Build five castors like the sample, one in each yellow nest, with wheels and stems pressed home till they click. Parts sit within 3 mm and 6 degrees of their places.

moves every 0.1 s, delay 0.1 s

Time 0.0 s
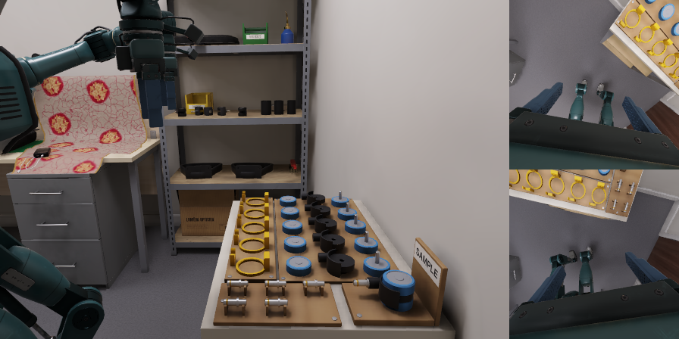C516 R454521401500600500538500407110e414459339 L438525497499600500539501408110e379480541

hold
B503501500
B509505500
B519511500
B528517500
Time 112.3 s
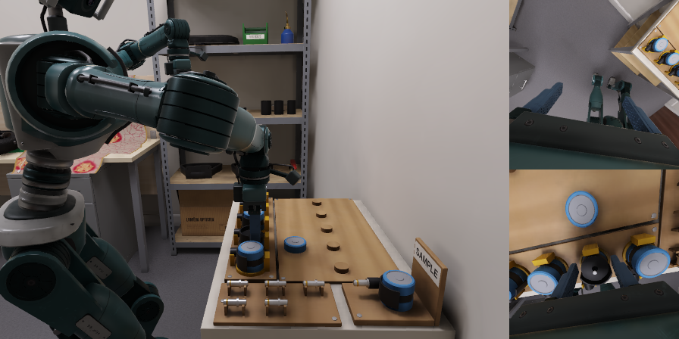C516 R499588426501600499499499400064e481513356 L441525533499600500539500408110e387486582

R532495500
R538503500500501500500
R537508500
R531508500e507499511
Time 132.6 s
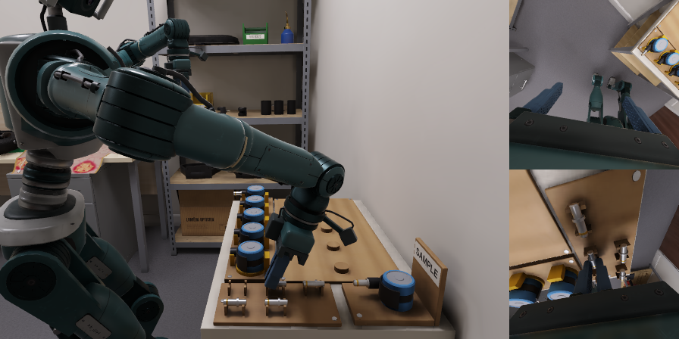C516 R504591386462593501498500400009e469511343 L441525533499600500539500408110e387486582

R498473509
R493467519
R488477534
R484491546e517497515
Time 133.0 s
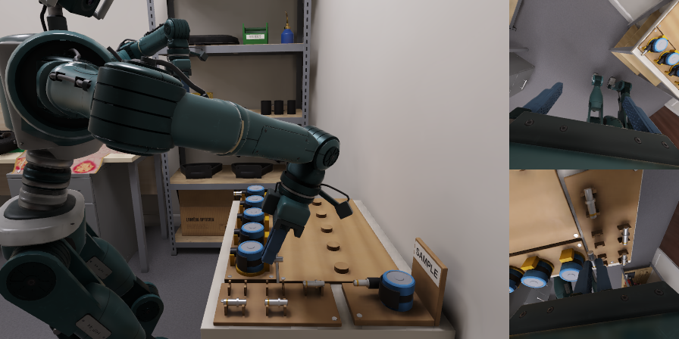C516 R503580392463593501498500400009e468509342 L441525533499600500539500408110e387486582

R483498551e521499521
R482499551
R482500552
R482500552
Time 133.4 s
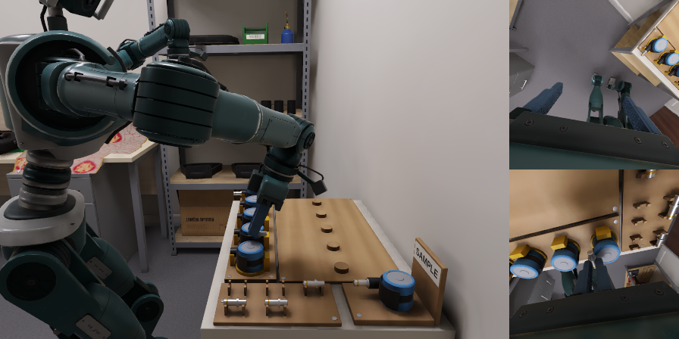C516 R496579414463593500498499400009e477509350 L441525533499600500539500408110e387486582

R482500551500500501500
R483499551
R483499551e520503539
R482500551e518501541
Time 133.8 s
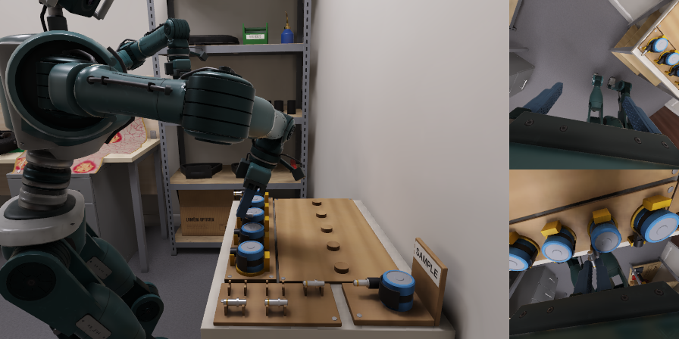C516 R489579437463593500499499400009e487512364 L441525533499600500539501408110e387486582

R482501551e515504542
R482502551e512506544
R483507549e509508545
R483512546e506508546
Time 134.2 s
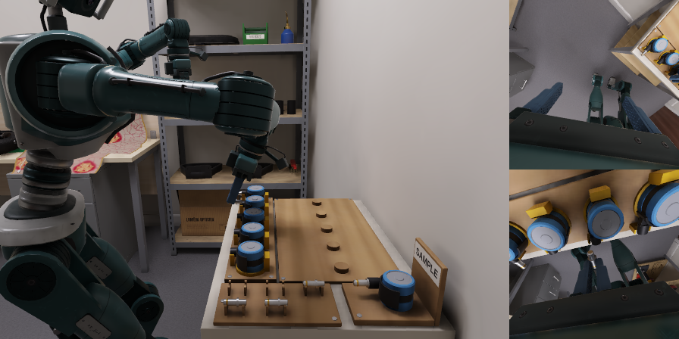C516 R482580460463593500499499400009e494513383 L441525533499600500539501408110e387486582

R487517538
R493517529
R498515517
R501511509
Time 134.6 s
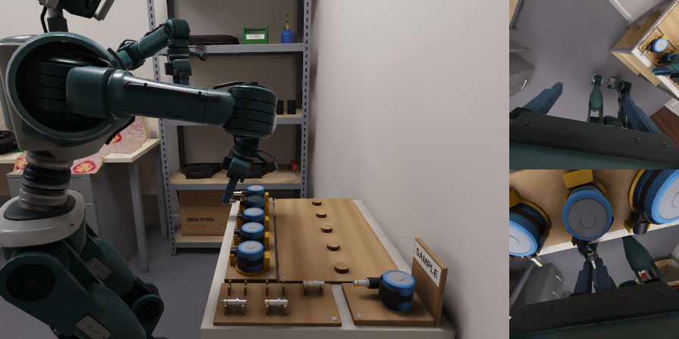C516 R477587475463593500498499400009e496518400 L441525533499600500539500408110e387486582

R502506503
hold
hold
hold
hold
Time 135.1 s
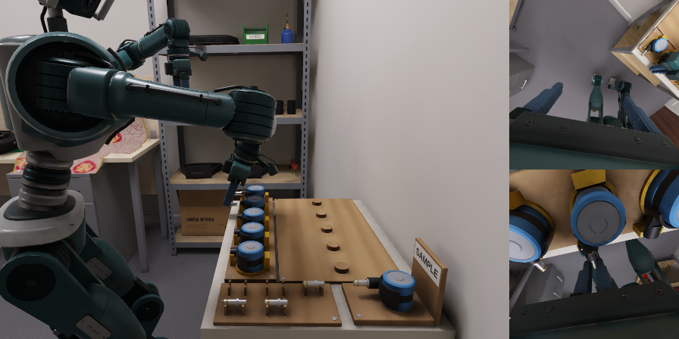C516 R478589476463593500498500400009e496519402 L441525533499600500539500408110e387486582

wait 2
R503500500
R507500500
R509500500
R509500500500500499500
R508500501
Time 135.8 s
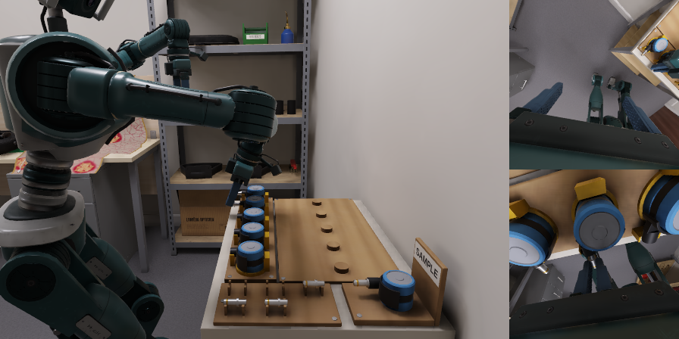C516 R480589476463593500498500400009e496519402 L441525533499600500539500408110e387486582

R507500501
R504500500
hold
hold
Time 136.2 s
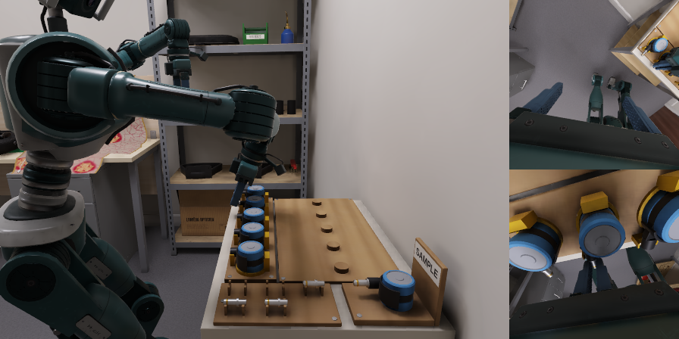C516 R483589476464593500498500400009e496519403 L441525533499600500539500408110e387486582

hold
R506500500
R511500501
R514500500
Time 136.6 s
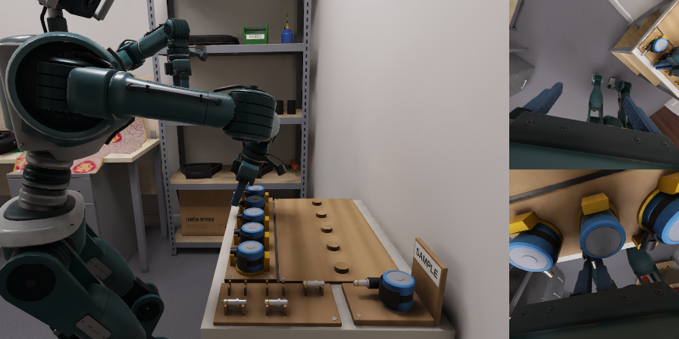C516 R483589476462593500499500400009e496519403 L441525533499600500540500408110e387486582

R517500500
R517501499
R515501499
R508501499
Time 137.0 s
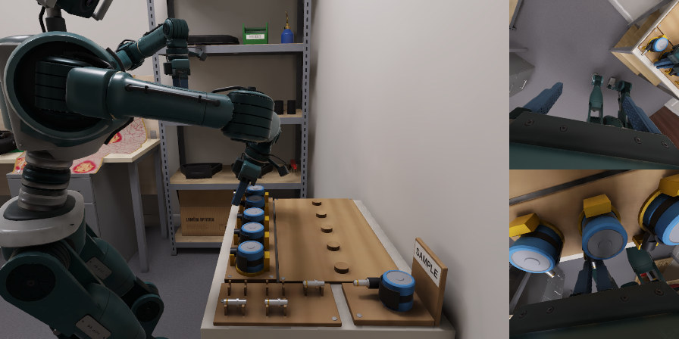C516 R484589477460592500498499400009e496520403 L440525533500600500539500408110e387486582

R501501498
R497500498
R494500498
hold
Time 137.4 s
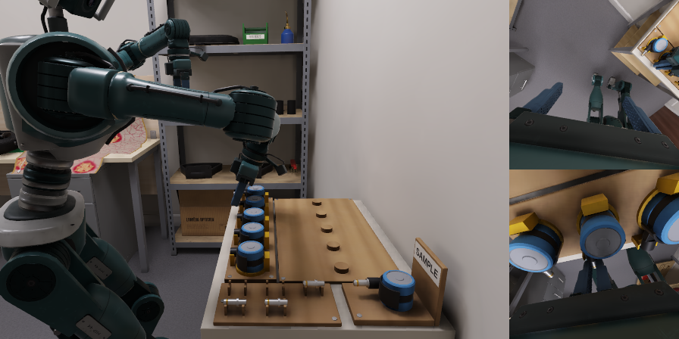C516 R483589476464593500498500400009e496520402 L441525533499600500539500408110e387486582

R497500500
hold
hold
R500500500
R502500500500500501510
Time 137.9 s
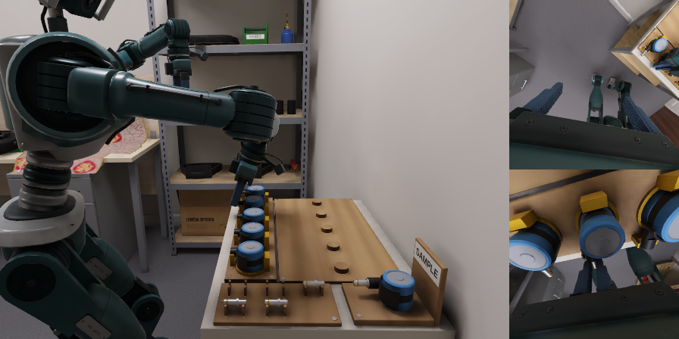C516 R483589476465594500498500400009e496519402 L441525533499600500539500408110e387486582

R502500500500500501508
hold
hold
R500499500
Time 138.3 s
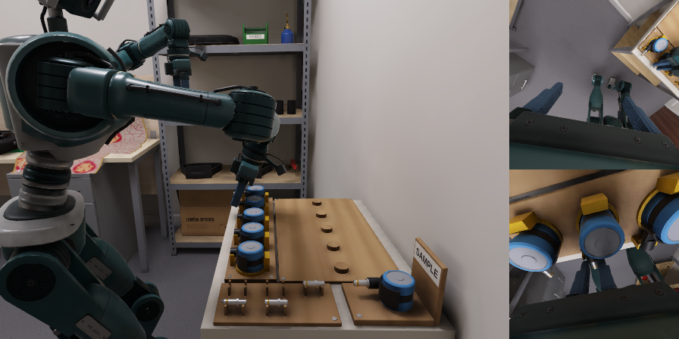C516 R483589476463593500499500400017e496520402 L441525533499600500539500408110e387486582

R500493499
R502486497
R507481486500500500503
R512479473
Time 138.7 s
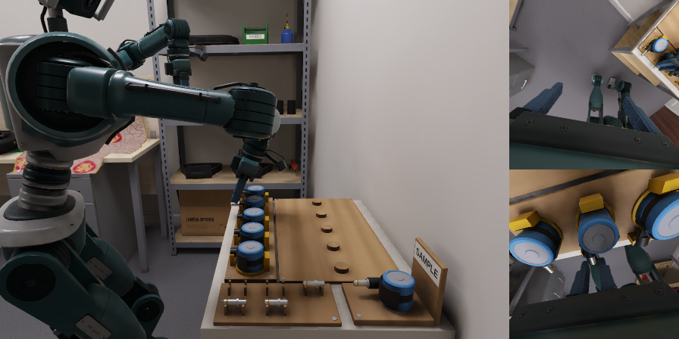C516 R484585475463593500498500400017e496518401 L441525533499600500539500408110e387486582

R518487461
R521495455e496491459
R522500452e493493458
R522500452e491496461
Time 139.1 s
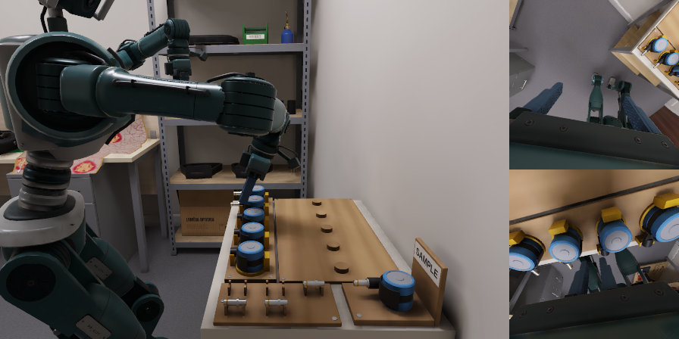C516 R491580457463593500498500400020e495514387 L441525533499600500539500408110e387486582

R522501452e489497463
R523501451e488494465
R523500451
R523499452
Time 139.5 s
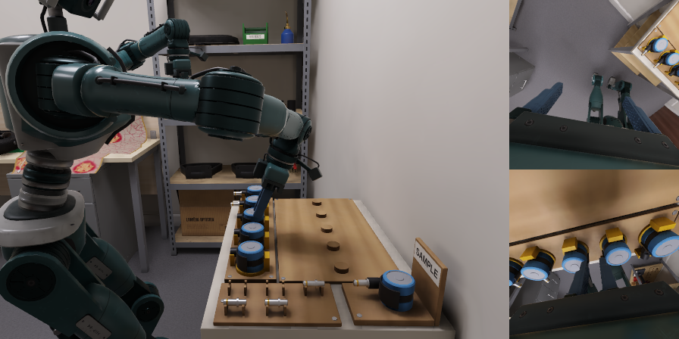C516 R501580435463593500498500400020e490512370 L441525533499600500540500408110e387486582

R522500452
R522501452
R523503452
R522505452
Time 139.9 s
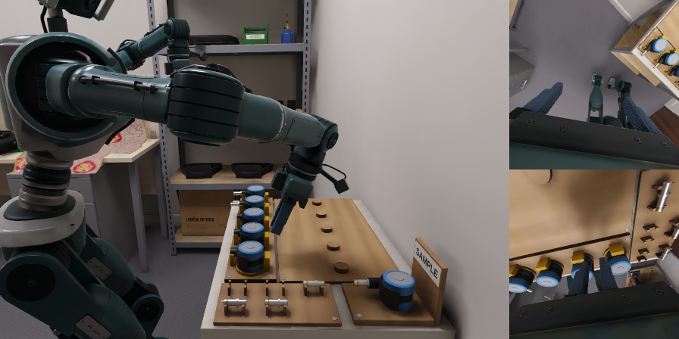C516 R510580414463593500498500400020e483511358 L441525533499600500539500408110e387486582

R521508453
R521510454
R518510461e496499495
R514508469
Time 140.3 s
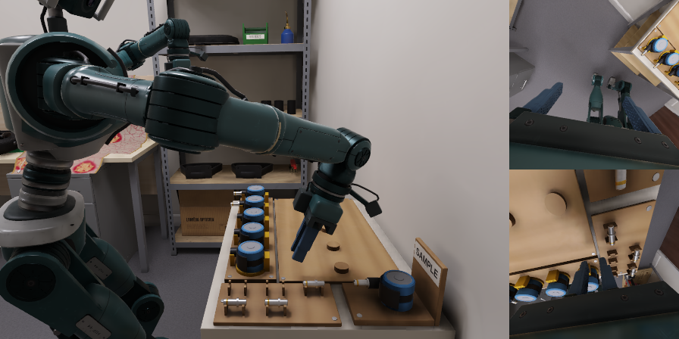C516 R518584394462592501498500400020e479512352 L441525533499600500539500408110e387486582

R510505479
R505503487499500499500
R503501495
hold
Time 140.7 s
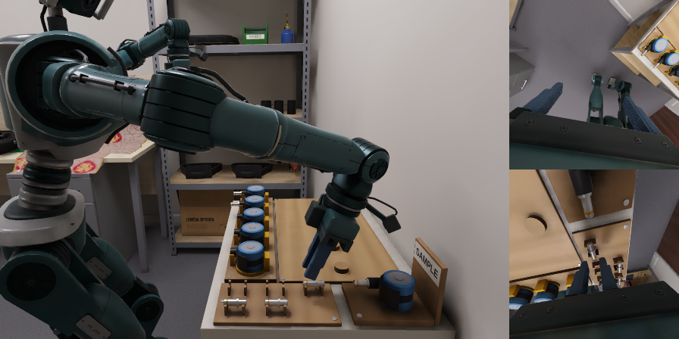C516 R521586385463593500498499400020e478511352 L441525533499600500539500408110e387486582

R500500500
hold
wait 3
R500506500
R500512501
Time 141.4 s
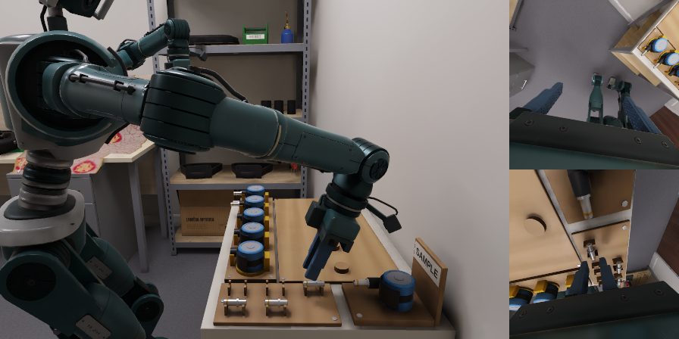C516 R521586385463593500498499400020e478511351 L441525533499600500539500408110e387486582

R499514501
R499511501500500500480
R500506500
R500503500
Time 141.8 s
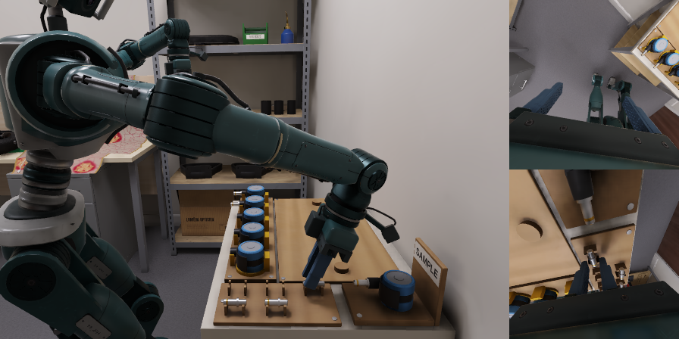C516 R521591386463593500498499400016e479513353 L441525533499600500539500408110e387486582

hold
hold
R500495500
R499486501
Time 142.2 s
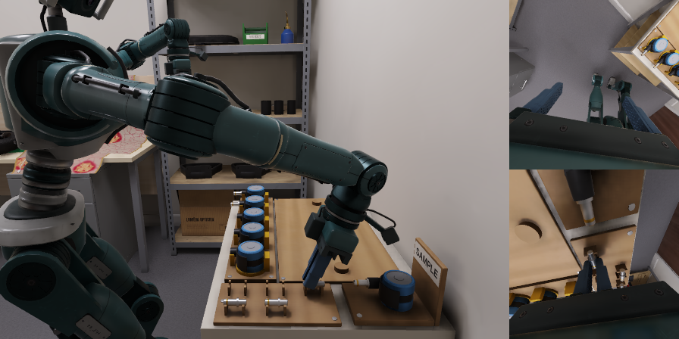C516 R521591386462593500498499400009e479513353 L441525533499600500539500408110e387486582

R495473508501500500500
R489467516
R480477528
R472490539
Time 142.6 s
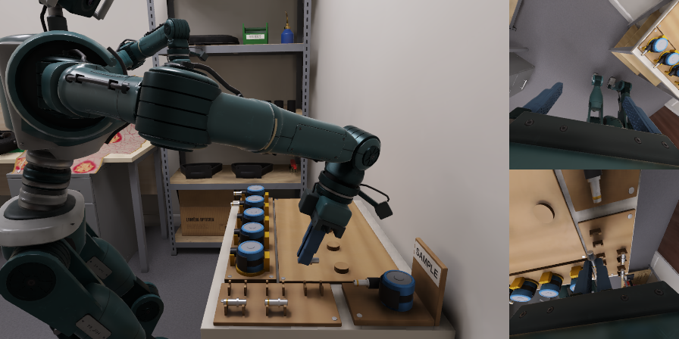C516 R518580391463593501498500400009e477510350 L441525533499600500539500408110e387486582

R468498544e505497505
R468499545
R468499545500501501500
R468500545
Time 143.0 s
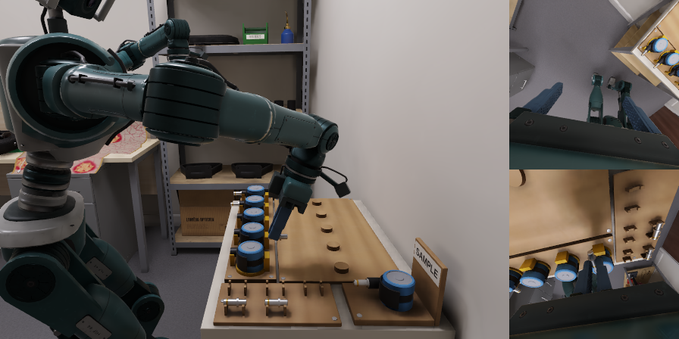C516 R505579410463593500498499400009e478509352 L441525533499600500540500408110e387486582

R468500544
R468500544
R468501544
R468502544
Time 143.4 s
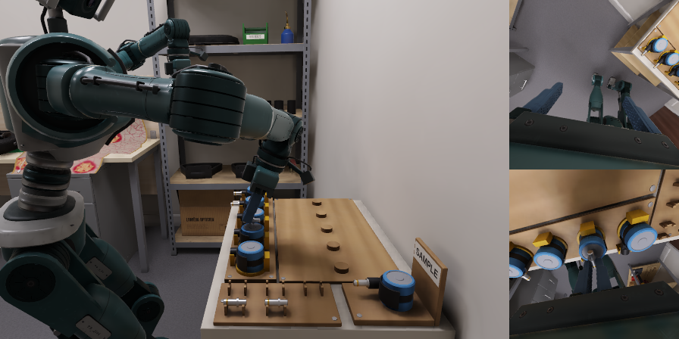C516 R492579430463593500498499400009e484511359 L441525533499600500539500408110e387486582

R469507542e515505533
R472512539
R478516533
R486517526
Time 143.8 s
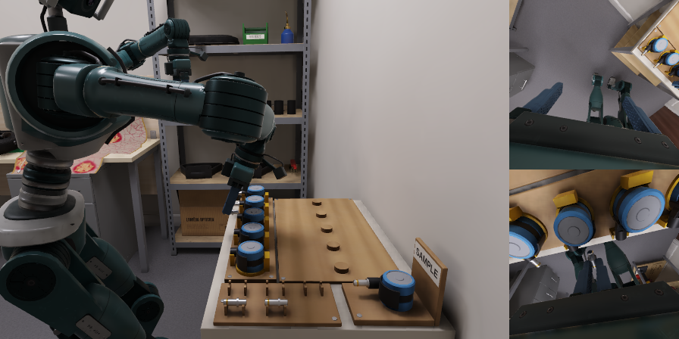C516 R479583448463593500498499400009e491513373 L441525533499600500539500408110e387486582

R495515516
R500511508
R501505503
R501502501
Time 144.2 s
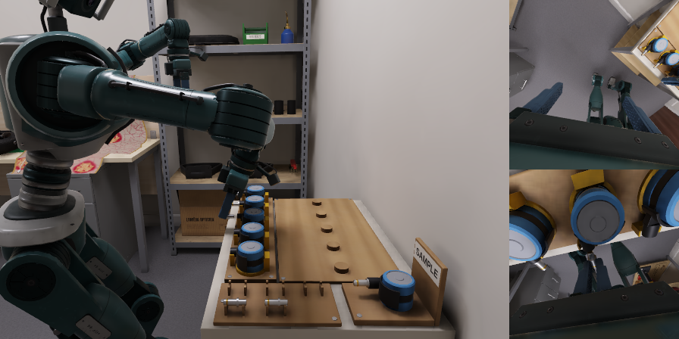C516 R477589454463593500498500400009e493518381 L441525533499600500539500408110e387486582

hold
hold
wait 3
R503500500
R506500500
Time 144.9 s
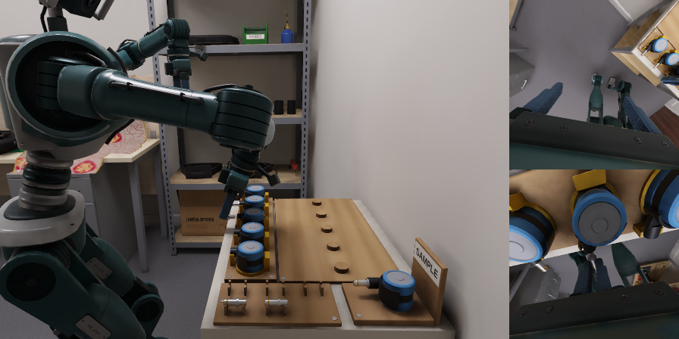C516 R478589454463593500498500400009e493518381 L441525533499600500539500408110e387486582

R508500500
R509500500
R508500500
R506500500500500499500
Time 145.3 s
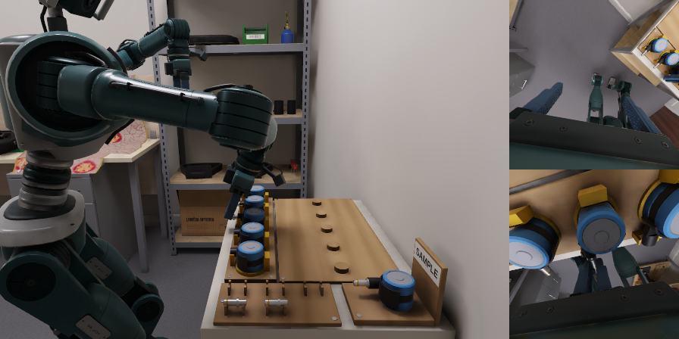C516 R481589454463593500498499400009e493518381 L441525533499600500539500408110e387486582

hold
R501500500
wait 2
R506500500
R511500500
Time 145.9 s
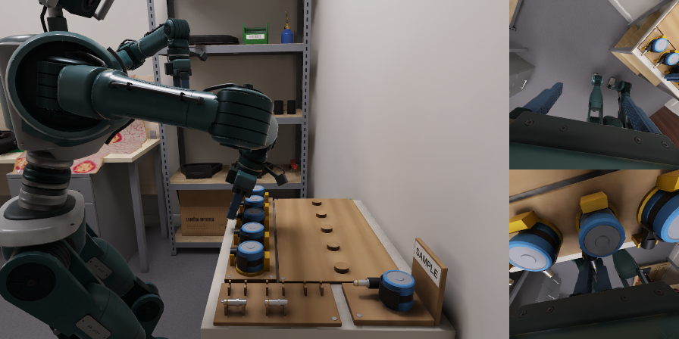C516 R483589454464593500498500400009e493518381 L441525533499600500539500408110e387486582

R514500500
R517500500
R517501500
R515501499
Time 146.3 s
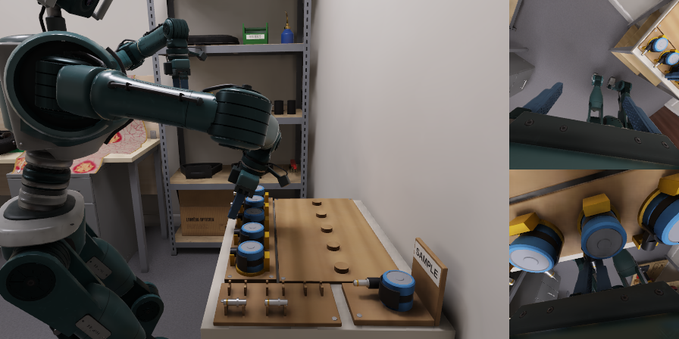C516 R483589455460592500498499400010e493518382 L440525533499600500539500408110e387486582

R508501499
R501500498
R496500498
R494500499
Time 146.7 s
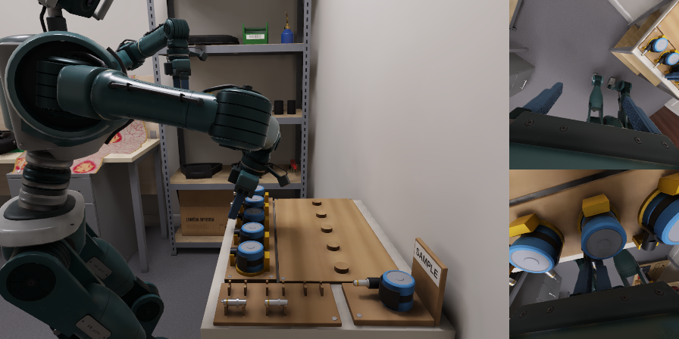C516 R483589454462593501498500400009e493518381 L441525533499600500539500408110e387486582

R494500500
hold
hold
R499499500
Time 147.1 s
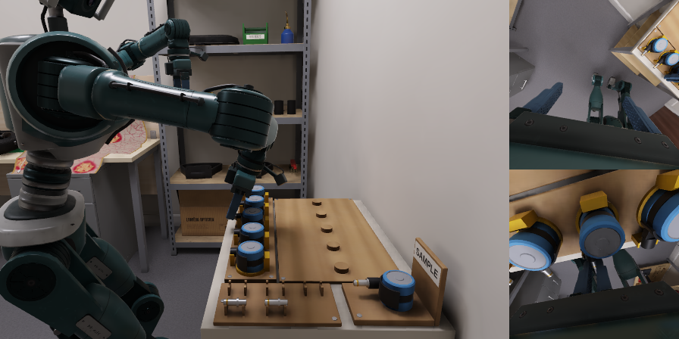C516 R482589454465594500498500400009e493518381 L441525533499600500539500408110e387486582

R502499500500500502510
R502500500500500501508
hold
hold
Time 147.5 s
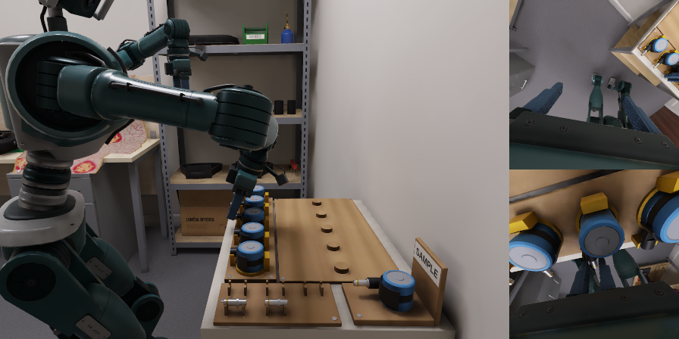C516 R483589454464593500498500400017e493518381 L441525533499600500539500408110e387486582

R500499500
R500493498e500494497
R501487494e500489494
R502485479500500500503
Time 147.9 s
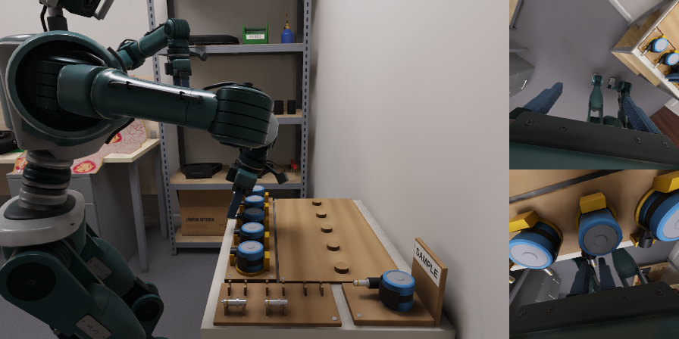C516 R483587453464593500498500400017e493517381 L441525533499600500539500408110e387486582

R503487463
R504492452
R504497447500500501500
R505500445
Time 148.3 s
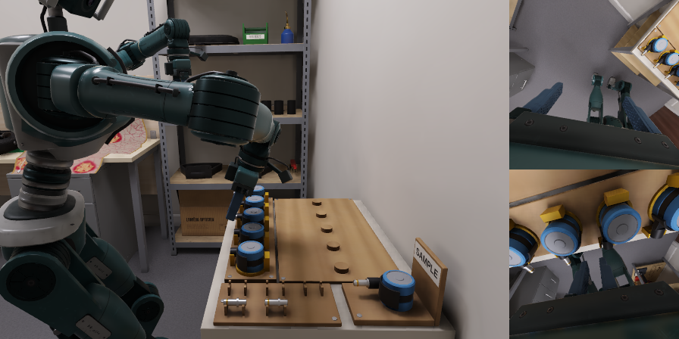C516 R484582434464593501498500400020e486512362 L441525533499600500539500408110e387486582

R505500445
R505500446
R505500446
R505501446
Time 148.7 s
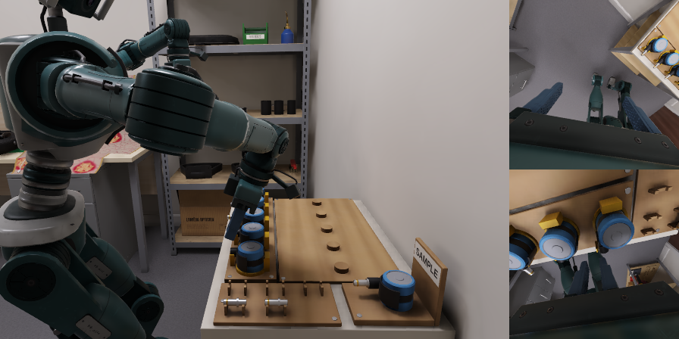C516 R485582413463593501498500400020e475511348 L441525533499600500539500408110e387486582

R505502445
R505504446
R504506448
R504506455
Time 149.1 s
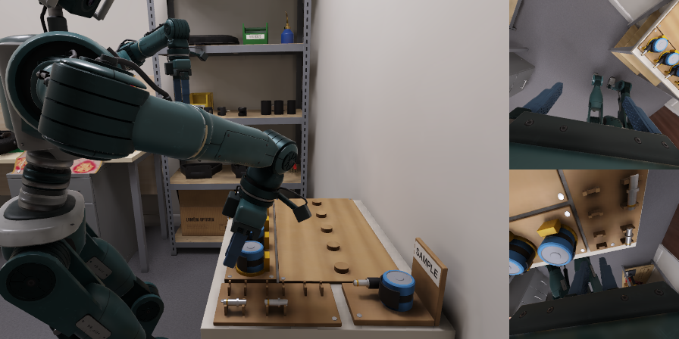C516 R486584389463593501498500400020e460509336 L441525533499600500539500408110e387486582

R503506463
R503504475
R502503485
R501501493
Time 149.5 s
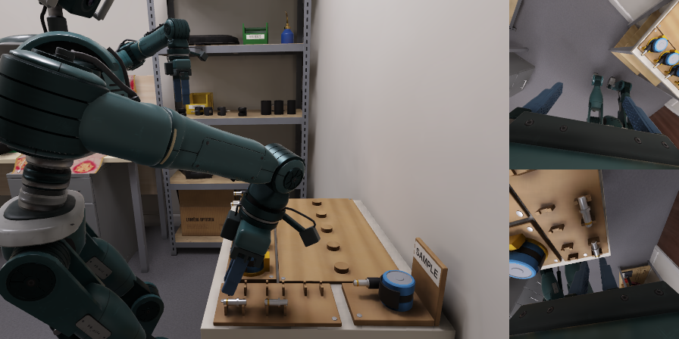C516 R487586375462593501498500400020e452507332 L441525533499600500539500408110e387486582

hold
hold
hold
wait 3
R500507500
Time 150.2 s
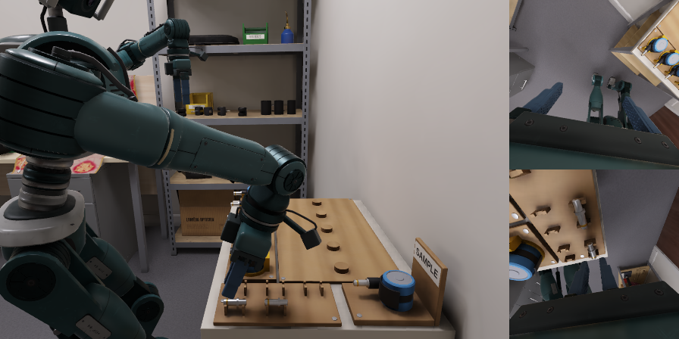C516 R487586374462593500498500400020e451507331 L441525533499600500539500408110e387486582

R500513500
R499513500
R499510500500500500480
R500507499
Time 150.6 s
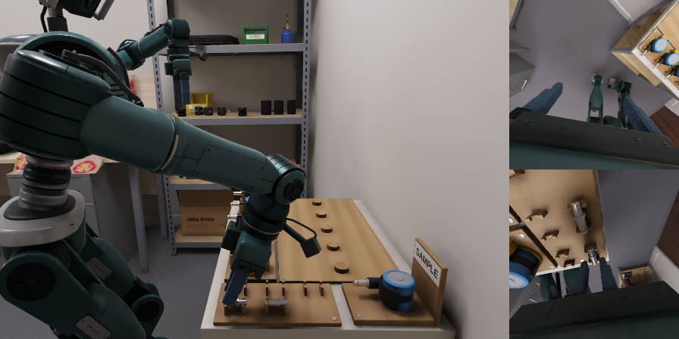C516 R487590374462593500498500400020e452507332 L441525533499600500539500408110e387486582

hold
R500501500
hold
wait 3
R500494501
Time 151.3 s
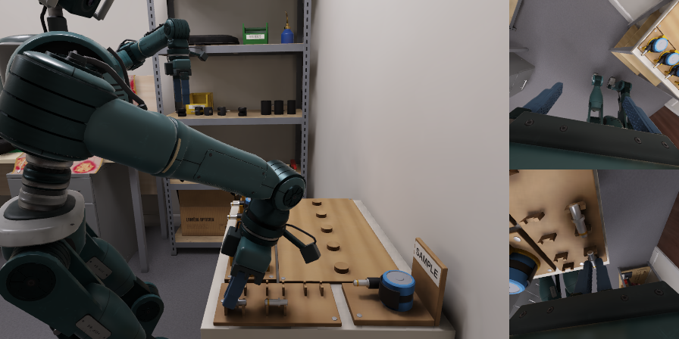C516 R487592374462593500498500400009e453508332 L441525533499600500539500408110e387486582

R500486503
R497477513
R494474525
R491482538
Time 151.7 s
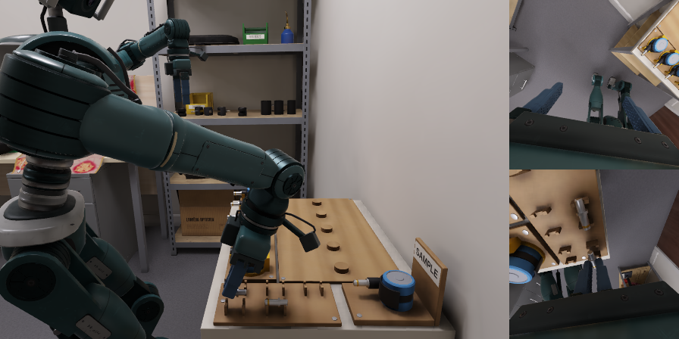C516 R487586376463593501498500400009e452507332 L441525533499600500539500408110e387486582

R489493548
R487499552e529505517
R487500552e532504522
R487500552e533503526
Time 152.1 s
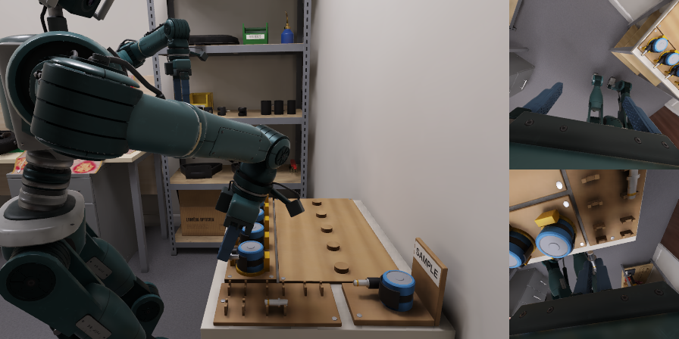C516 R483581395463593500498499400009e460509336 L441525533499600500539500408110e387486582

R487501552e533504529
R488504551
R489508548
R493511539
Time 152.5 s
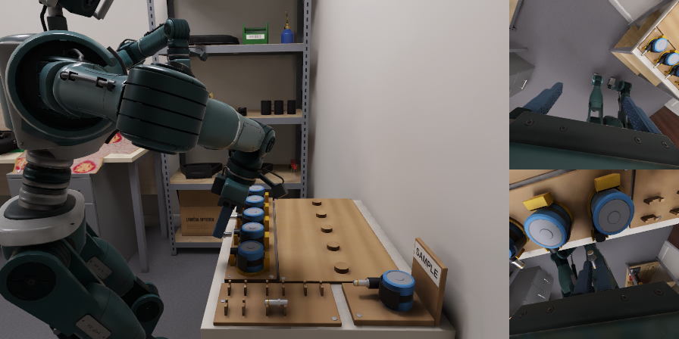C516 R478582418463593500498499400009e475511349 L441525533499600500539500408110e387486582

R496514530
R500513518
R502510509
hold
